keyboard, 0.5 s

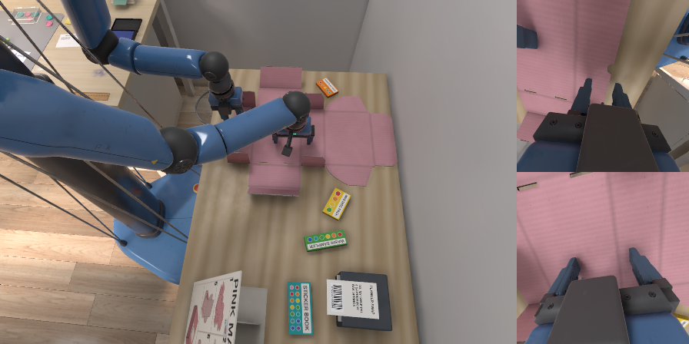R 64 833 535, 2 98 21, 100 0 -7, 93. L -121 807 602, 11 99 -1, -99 11 8, 40. Base. Camera 1591, -5 89 45, 100 5 0

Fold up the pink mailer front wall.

R> f2 L> d2 f5 w1
